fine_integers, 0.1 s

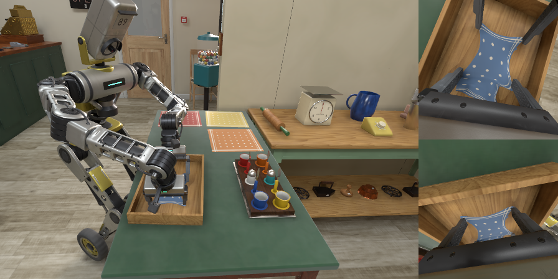R 553 -248 21, -19 31 -93, -86 -52 0, 99. L 499 -150 22, 25 -36 -90, -82 -57 0, 108. Base. Camera 907 -696 543, -38 80 -46, 89 45 4
55349,-24812,2139,-25413,14354,4870,9920,49872,-14972,2204,25471,-13280,5894,10798,0,0,0

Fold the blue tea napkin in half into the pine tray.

55740,-25383,47,-25452,14912,4865,10260,49891,-14365,-164,25683,-13688,5233,10951,-14,3,2
